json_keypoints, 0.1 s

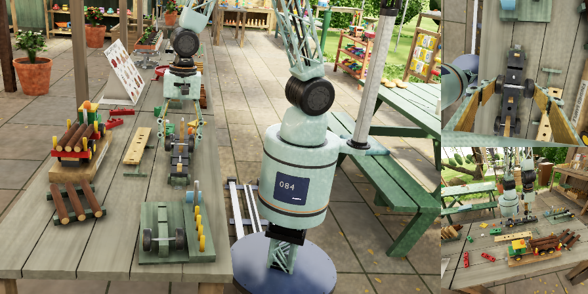R 308 -387 115, 2 0 -100, 37 -93 1, 99. Base. Camera 1509 122 667, -88 -26 -40, -32 95 7
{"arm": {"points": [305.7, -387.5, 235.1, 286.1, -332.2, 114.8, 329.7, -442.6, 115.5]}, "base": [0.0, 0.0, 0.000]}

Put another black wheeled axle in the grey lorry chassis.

{"arm": {"points": [296.3, -388.7, 223.1, 276.2, -338.5, 103.0, 316.4, -439.8, 103.3]}, "base": [0.1, 0.1, 0.000]}
